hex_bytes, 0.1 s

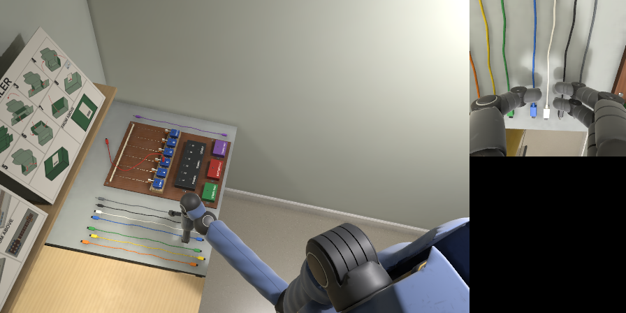R -11 1538 618, 1 100 0, 18 0 98, 19, tips 0 -22 159, 15 20 160, -15 20 160. Base. Camera 1557, 10 83 55, 99 -12 0

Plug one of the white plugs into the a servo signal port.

81A80380D8017FC80EDF2800800800800800800800800800800800800
